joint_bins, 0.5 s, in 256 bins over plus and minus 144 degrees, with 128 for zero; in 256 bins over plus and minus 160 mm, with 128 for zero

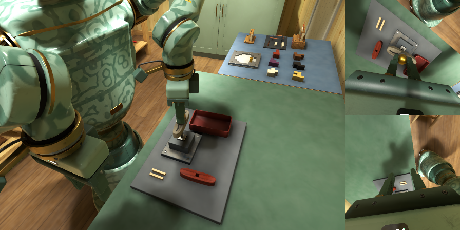R joints 102 55 -73 106 -135 136 77, 477 -283 1044, 0 0 -100, -97 -23 0, 44. L joints 131 5 -116 90 145 -82 129, 471 -13 1004, 1 0 -100, -55 84 -1, 24. Torso joints 273. Base. Camera 715 -331 1368, -48 56 -67, 79 60 -6

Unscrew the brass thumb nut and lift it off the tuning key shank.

128 128 128 128 128 128 128 102 129 128 128 128 129 127 129 0 128 128 128 128
